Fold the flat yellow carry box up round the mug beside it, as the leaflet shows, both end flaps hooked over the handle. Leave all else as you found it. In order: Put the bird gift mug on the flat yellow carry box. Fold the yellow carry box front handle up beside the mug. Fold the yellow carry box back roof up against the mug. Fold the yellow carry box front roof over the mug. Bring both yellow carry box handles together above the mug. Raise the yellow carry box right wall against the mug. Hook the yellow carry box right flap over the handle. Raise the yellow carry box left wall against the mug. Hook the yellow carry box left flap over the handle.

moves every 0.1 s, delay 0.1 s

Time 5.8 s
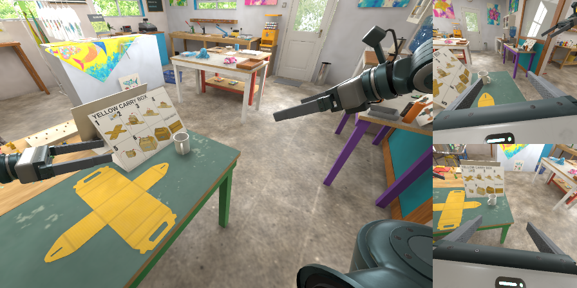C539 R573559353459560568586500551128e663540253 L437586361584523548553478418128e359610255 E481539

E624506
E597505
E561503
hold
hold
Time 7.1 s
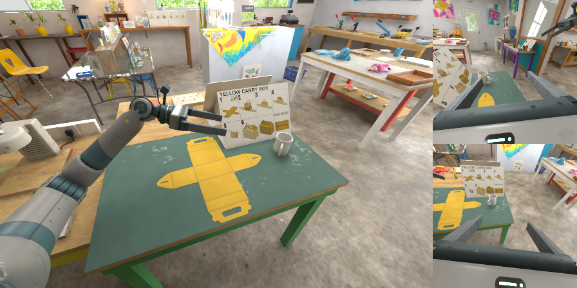C540 R624558305496560580600500504128e655540174 L508586376597523502507478403128e389609321 E510540

R484504509501492506500
R477505513501489509500
R471504517502486511500
R465503521503484513500e516518529
R460501525504482515500
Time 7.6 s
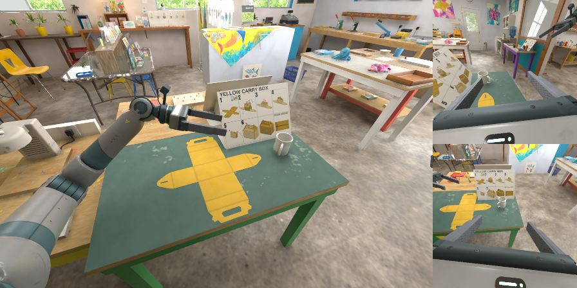C540 R615561310477558578597512520128e659543180 L508586376597523502507478403128e389609321 E510540

R456498528506481517500
R453495531507480519500
R453491535508481521500
R454488538509482522500
R456487543510484522500
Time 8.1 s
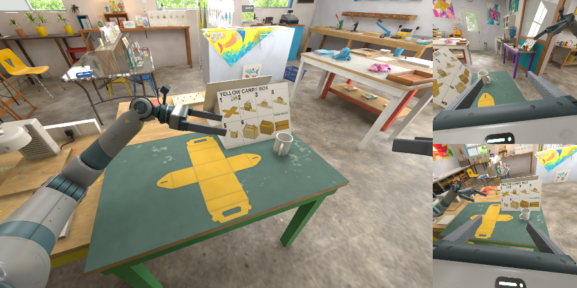C540 R597559323443540572582533546128e665551197 L508586376597523502507478403128e389609320 E510540

R460487548510487522500
R464489555509491522500e509518569 Le500500500
R468494560508495521500e507515571
R472500567506499519500e502509574 Le501499501
R474510573504503515500e498505578
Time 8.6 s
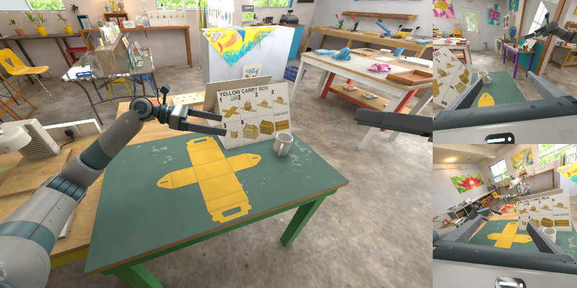C540 R582556344426513566563548561128e669557224 L508586376597523502507478403128e389609320 E510540

R478522576501507510500e493501576 Le501499501
R481534576498511505500e490498575
R483546575496513500500e485494573 Le501500501
R486556572493514495500
R490565567491515490500e479488568
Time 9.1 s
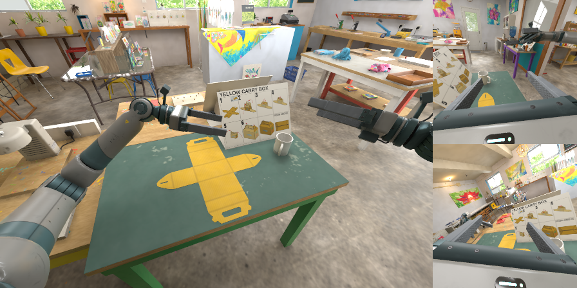C540 R574572377435510575567554551128e665557253 L508586376597523502507478403128e389609320 E510540

R494572560490515485500e476483564
R499577553489514481500e473483562
R503580545488513477500e471480559
R509576536487512475500e470480554
R514570526487511474500e470478548
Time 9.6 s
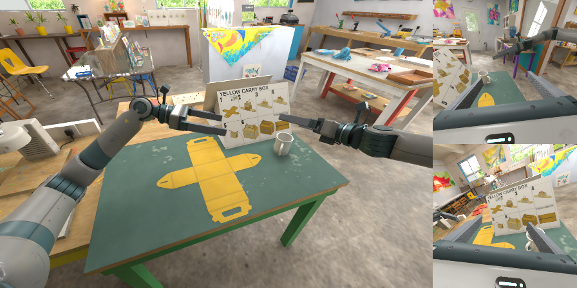C540 R574598396452533582585542532128e655551275 L508586376597523502507478403128e389609320 E510540

R519564519488509474500e471478542
R522556513489508475500e471479538
R523547509490506477500e473480533
R523539506490505479500e475483529
R521531503491504481500e478484524
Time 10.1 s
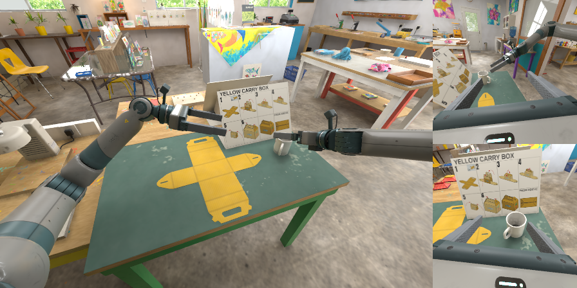C540 R582621402476557579597515519128e645543289 L508586376597523502507478403128e389609320 E510540

R519523501493503484500
R515516500495503488500
R511510499496502492500
hold
R502501499
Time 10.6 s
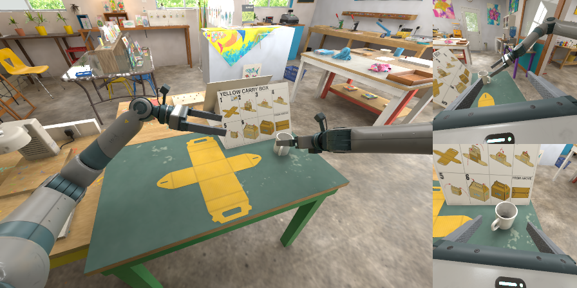C540 R588628403488565575599501515128e640539294 L508586376597523502507478403128e389609320 E510540

hold
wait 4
R500499498
R500498497
hold
hold
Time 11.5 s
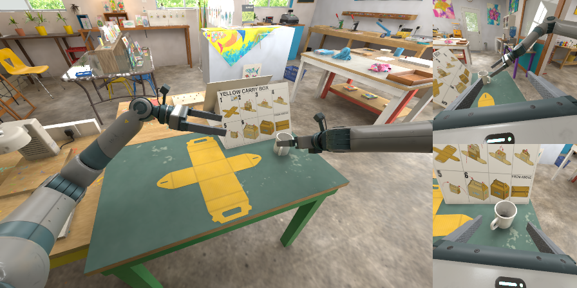C540 R588628403489566575599500515128e640539294 L508586376597523502507478403128e389609320 E510540

R499499499
hold
hold
R498507508e497516507
R497516518e492525514
R496525527e484529522
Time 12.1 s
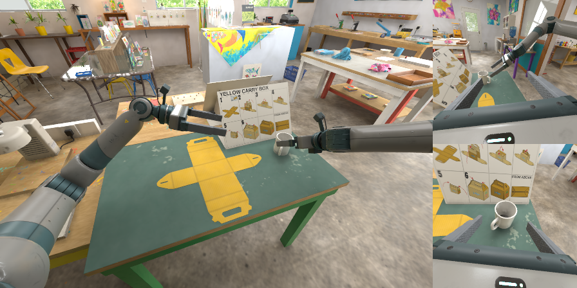C540 R588629404489566574599500515128e639542296 L508586376597523502507478403128e389609320 E510540

R495529533e477527527
R493530536e473528529
R493530536501500499500e470529530
R494528533
R495524528501500499460
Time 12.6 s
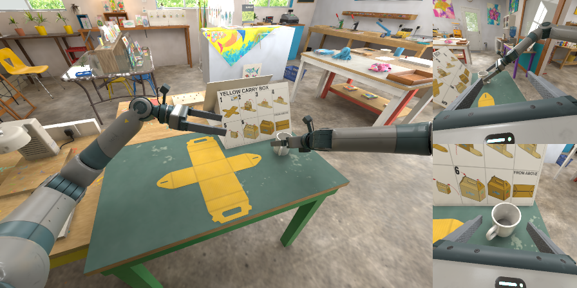C540 R586641417489566574599500515128e630552306 L508586375597523502507478403128e389608320 E510540

R497517519501500500460
R498510511500500500460
R499504505500501500460
R499501501500500500460
R500501500500500500490
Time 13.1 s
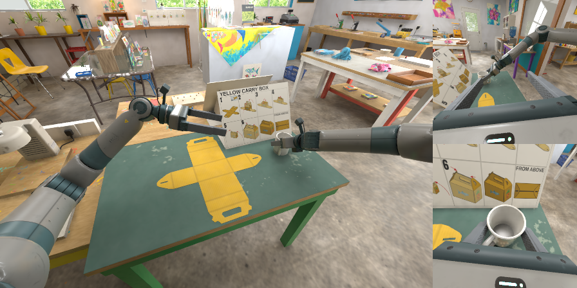C540 R584646424489566575599500515078e625555310 L508586375597523502507478403128e389609320 E510540

R500501500500500500490
R500501499500500500490
hold
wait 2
R500487499 L495504503500500504460
R498473498e502485498 L490510507500501509460
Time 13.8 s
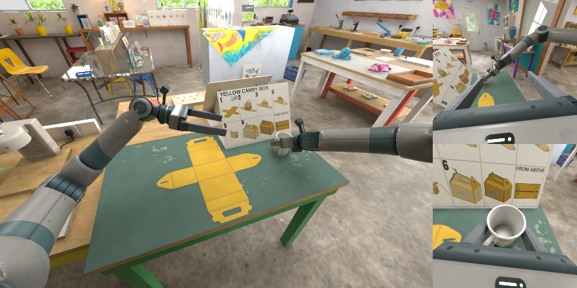C540 R584646424489566575599500515078e625555310 L507586376597523502507478403126e389608320 E510540

R488458495500502499500e502477497 L482517513500501515460
R476452489500504500500e500475498 L477521516501501520460
R458462482500507500500 L473524518501501523460
R446476478500509500500 L471526520501501524460
R437489476500510500500 L470527521501502525460
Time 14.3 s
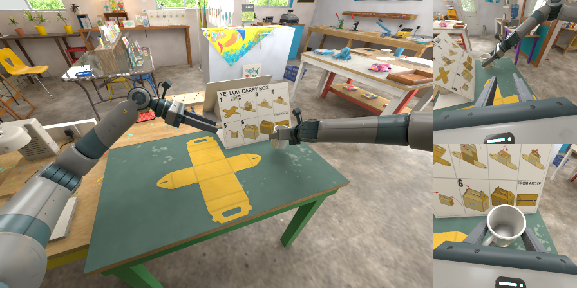C540 R574632420494566575600500509078e624548310 L499594382588547501511480403017e387598324 E510540

R434496475500511500500 L470527522501502525483
R434498474501511500500 L470526521500502525500
R434499473501511500500 L470525521500501525500
R434499473501511500500 L469525520501501525500
R434498473500511500500 L469525520501501525500
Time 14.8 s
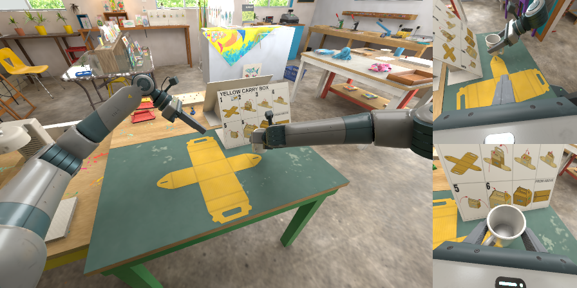C540 R548632410505565575600499493078e610550318 L487606391568573499514485402000e390587331 E510540

R433498473500511500500 L469524520501502525500
R433499473500511500500e434508524 L469524521500502525500
R434499473500511500500e431506521 L469523521500502525500
R435499473500511500500 L468523521500502525500
R436501473500511500500 L469522520501502525500
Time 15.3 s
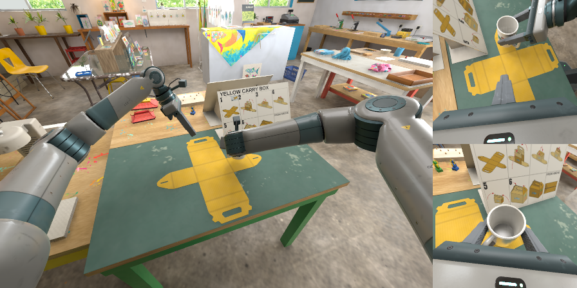C540 R522632400517566573598499478078e585552327 L474616400540591497516490402000e397579337 E510540

R439504474500511500500 L468522520501502525500
R453513479500508500500 L469521520501502524500
R468520485500505500500 L470520520500502523500
R484518492 L475517517500501520500
R494512496501501501500 L481512513501501516500
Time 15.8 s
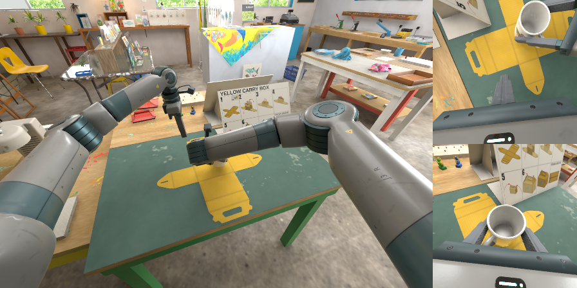C540 R504637393525566571595499468078e564559330 L462624408510599496515494401000e407573342 E510540

R499504498 L488507507501501511500
hold
R499499498500500500500
R500499498
hold
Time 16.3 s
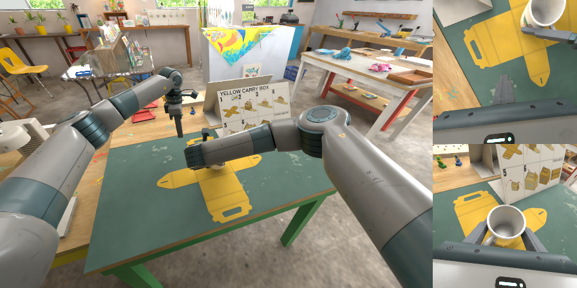C540 R503639393525566571594500467078e563560330 L459626410501600496515496401000e410572343 E510540

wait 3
R502497498 L501497497
L502497497
hold
R501498499
hold
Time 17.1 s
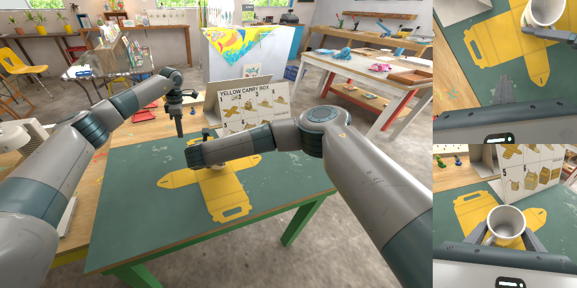C540 R504639392525566571594500467078e564560330 L459626410501600496515496401000e410571343 E510540

hold
hold
R501506498
R500513498
R500519498
R500519499
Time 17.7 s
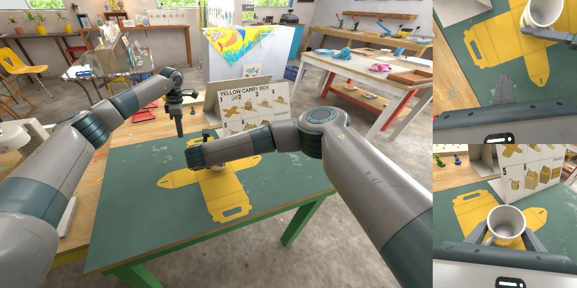C540 R504641392525566571594500467078e563563330 L459626410501600496515496401000e410571343 E510540

R500513498
hold
hold
hold
hold
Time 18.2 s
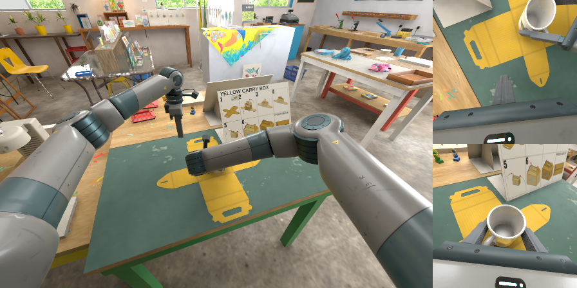C540 R504645393525565571594500467078e562565330 L459626410501600496515496401000e410571344 E510540

R500502498499500500540
R500502498499500500540
R500502498500500500540
R501499499500500500515
R501498499
hold
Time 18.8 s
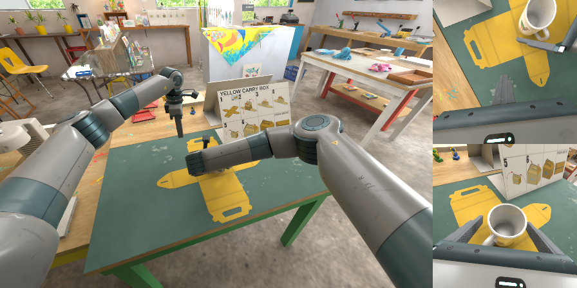C540 R503646392525566571594500467124e562566330 L459626410501600496515496401000e410571343 E510540

R500492496
R497480489
R494464479
R491450470
R492447465498503502504e501466500 Le504500501
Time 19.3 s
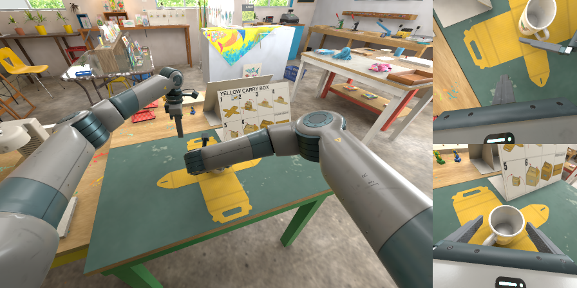C540 R502640389525566571594500467124e563560330 L459626410501600496515496401000e410571343 E510540

R495453463494507507500
R500467466491511511500 L500499499
R505483471488514514500
R508493475487515516500
R508499477487516517500
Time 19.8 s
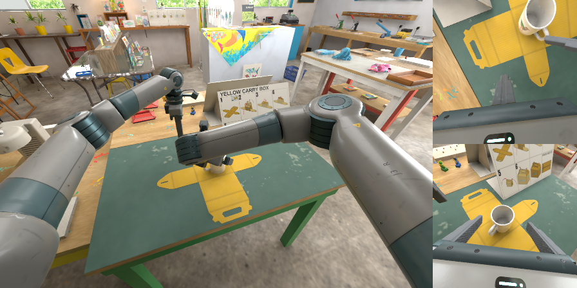C540 R501626376524575562590507456128e568554330 L459627410501600496515496401000e410572344 E510540

R508501478487516517500
R508502478487516516500
R508502478486516515500
R508501479486517514500
R508501478485517513500
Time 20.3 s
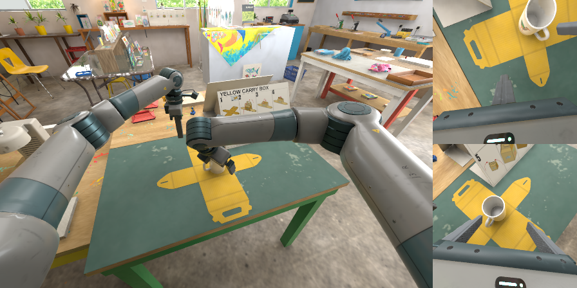C540 R504626368517589542575516436128e577559329 L459627410501600496515496401000e410572343 E510540

R508500478485518512500
R508500478485518511500
R508500478485519510500
R508500478485519510500
R507500478484519509500
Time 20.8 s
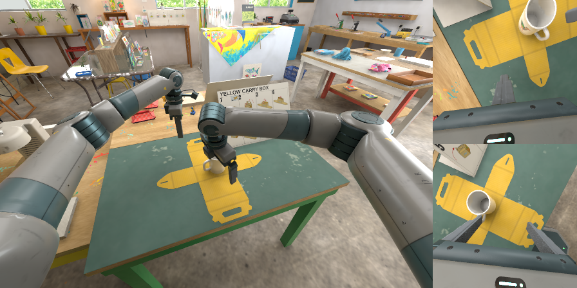C540 R507627359509598519554511417128e584564328 L459627410501600496515496401000e410572343 E510540

R507499480485517509500
R505499483488514507500
R504499488492510505500
R502499492
hold
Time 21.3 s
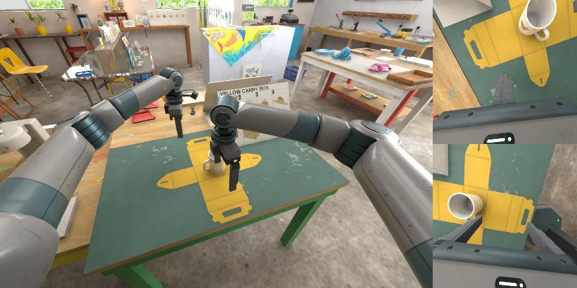C540 R509627353501600501535501406128e589568326 L459627410501600496515496401000e410572343 E510540

hold
hold
hold
R501511499 L501511499
R501524499 L502524499
R501541499e500522497 L503543500
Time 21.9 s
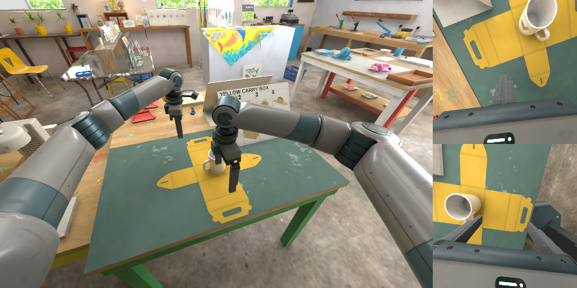C540 R509630353501600500534500406128e589570326 L459630410501600496515496401000e410573343 E510540

R501551499 L504553500
R501553499500500501500 L503554500
R501550498 L503547499
R501540499 L502536499
R501531499 L502527499
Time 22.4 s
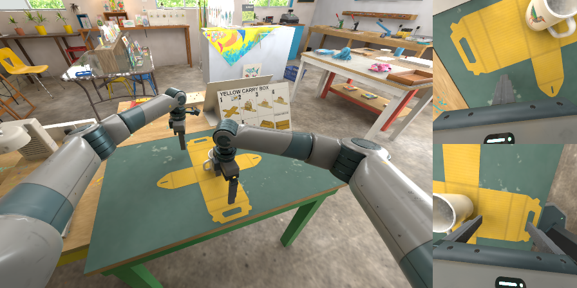C540 R509649352500600500534500406128e589581324 L460649410500600496515496401000e412582342 E510540

R501523499 L502520499
R501518499 L501516499
R501512499 L501511499
hold
hold
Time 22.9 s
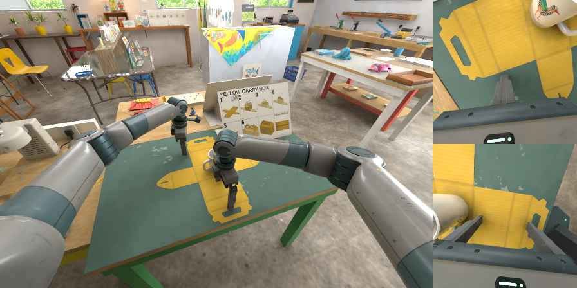C540 R509656353500600500534500406127e589585323 L460656411501600496515496401000e413586342 E510540

L500500499
hold
hold
L505498502501500500500
R501505498 L510498504502500500500
L512498505503500500500
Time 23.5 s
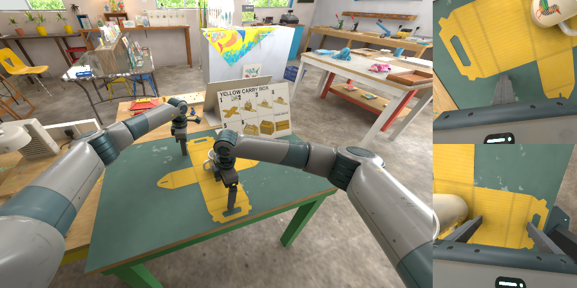C540 R509656353500600500534500406127e589585323 L461656412501600497515497401000e414586342 E510540

L510498503504500501500
L506498502510500502500
L505497501517500502500
L504497500522499503500
L504496499523497503500
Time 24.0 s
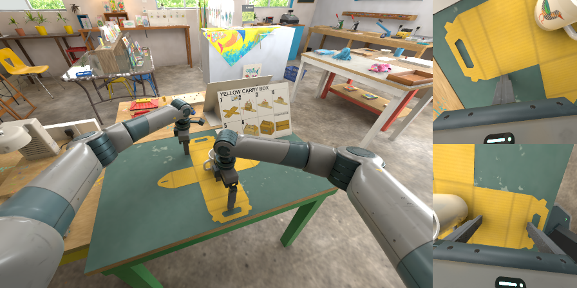C540 R509655353500600500533500406127e589585323 L463655413497599513515513402000e409587340 E510540

L505497498518491502500
L506497497511485501500
L506498497504480500500
L505498497501479498500
L505498497502485491500
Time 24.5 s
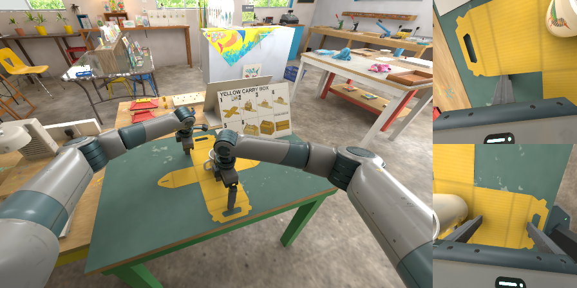C540 R509655353500600500532500405127e589585323 L464655412489596527533529410000e407589339 E510540

L504498498505492484500e477514485
L504497498508497478500
L503495499510499476500
L504495499510501475500
L504495500509502475500
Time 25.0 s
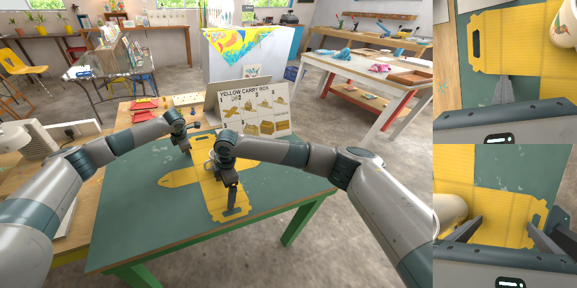C540 R509655353500600501532501405127e589585323 L465654412512593536547526416000e394595330 E510540

L504495500509503474500
L504495500508503474500
L504495499508503475500
L504494499508503475500
L505495499509503475500
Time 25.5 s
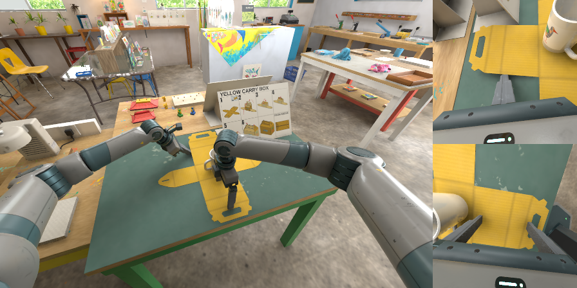C540 R509655353500600501532500405127e589585323 L466653412544578544551518416000e381601318 E510540

L506495500508503475500
L507496501507504479500
L508497501505504483500
L509498502503505486500
L510497502502505488500
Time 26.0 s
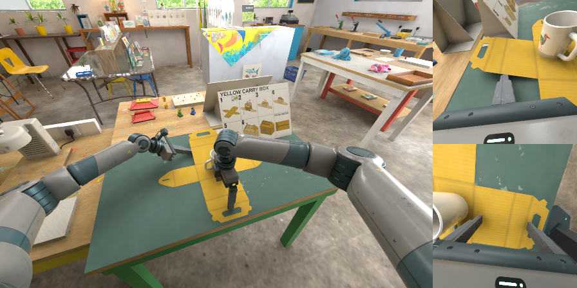C540 R510655353500600501532501405128e590585324 L468652413566558547551511414000e376607310 E510540

L510493500500507490500
L510488498498509492500
L510484496497511494500
L511480494496512495500
L513474486497511496500
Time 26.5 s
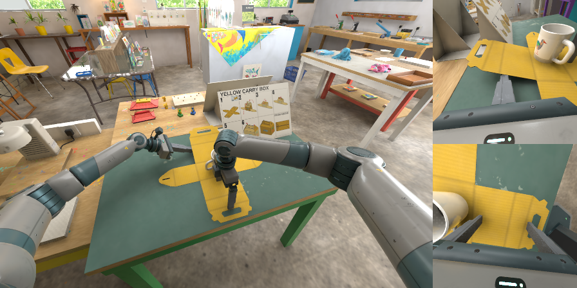C540 R510655353500600500532500405128e590585323 L471648412578551537541504409000e379609311 E510540

L515468477497509497500
L516468468
L514473465
L500487471
R501504497 L485502479
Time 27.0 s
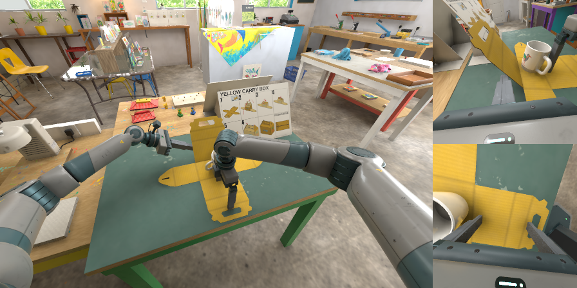C540 R509655353500600500532500405128e589585323 L475637402581550530534501406000e375605310 E510540

R501498493499496500500 L475517480
R503491486499494500500 L476526473
R505489470500489502500 L495527461
R507489458500485503500 L514525453
R507496457500485503500 L526523454
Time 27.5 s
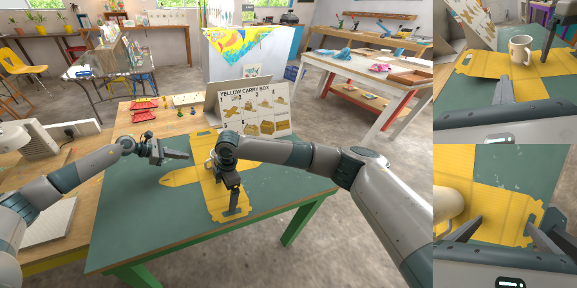C540 R511653346498600500541501409128e594584322 L470646390581550530534500406000e368606300 E510540

R506504465500487503500 L526523462
R503509479 L518522475
R502511489 L510521486
R501508495 L505514493
hold
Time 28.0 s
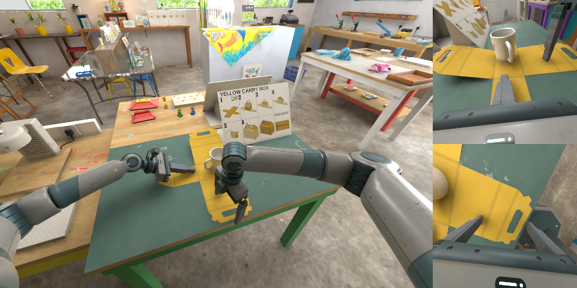C540 R512656338496600500551503414127e598587320 L476653381582549530534501406000e367610296 E510540

hold
R500503499
hold
hold
R498501504501502499500
R497500508501504499500
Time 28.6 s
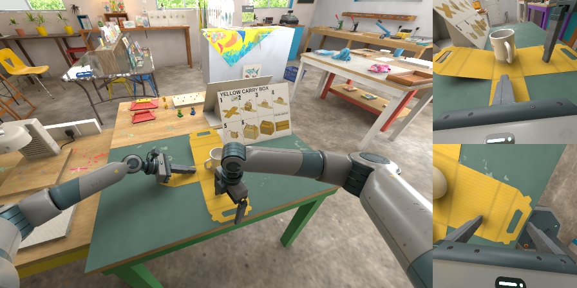C540 R512656338496600500551502414127e597587321 L477653382582548530534501406000e367611296 E510540

R496500510502505498500
R497500509502504497500
R498499506505502492500
R499498505509501486500
R499497506512502482500
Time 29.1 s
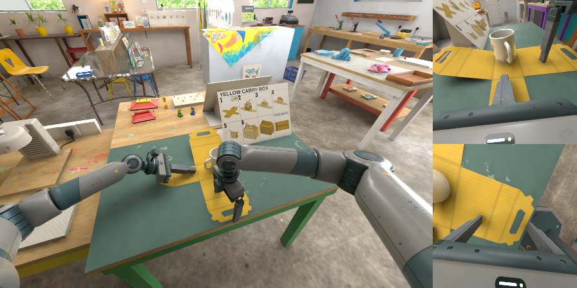C540 R510656341502600503548502412128e591585324 L476653382582548530534501406000e367611297 E510540

R499496506513504480500
R502497507510510484500e464482512
R506497508507517490500e477479509
R510498508504521497500e492483505
R511497507503521501500
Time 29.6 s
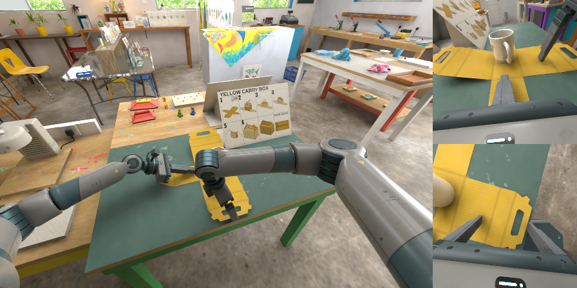C540 R512655342526596513538502407128e579579328 L477653382582548530534501406000e367611297 E510540

R508493505506515504500
R504487503511509506500
R501479503517503508500
R499475502520499510500
R498475502519497510500
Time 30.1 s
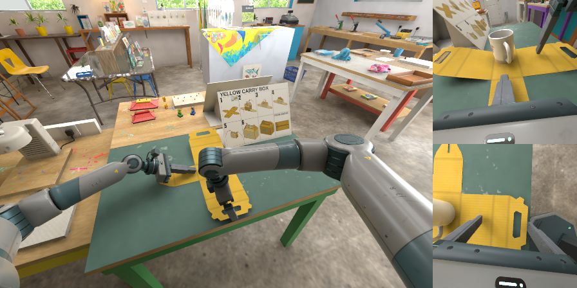C540 R514651343522595520522515404128e584576327 L477653382582548530534501406000e367611296 E510540

R498478502516497510500
R499481502514497509500
R499483502513497508500
R499484502512497508500
R499484502512497508500
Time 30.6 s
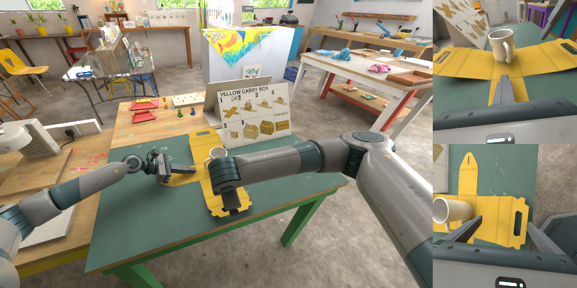C540 R514643343509591540523537410128e592574326 L477653382582548530534501406000e367611297 E510540

R499485502512497508500
R499485503512497508500
R498487505511496508500
R497489507511495508500
R497491509510494508500
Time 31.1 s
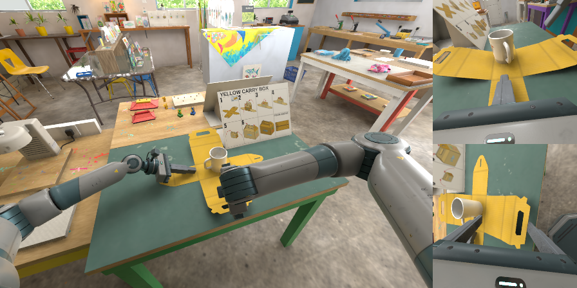C540 R513638344497584553523553418128e598574323 L477653382582548530534501406000e367611296 E510540

R496492512510493508500e521509490
R494496522507493508500e520510489
R491500529505494508500
R492501527
hold
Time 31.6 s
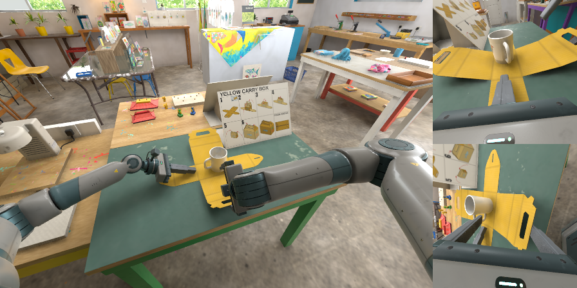C540 R510636351483578561523563426128e605577320 L476653382582548530534501406000e367611297 E510540

hold
R500501504501500501500
hold
R501499500
hold
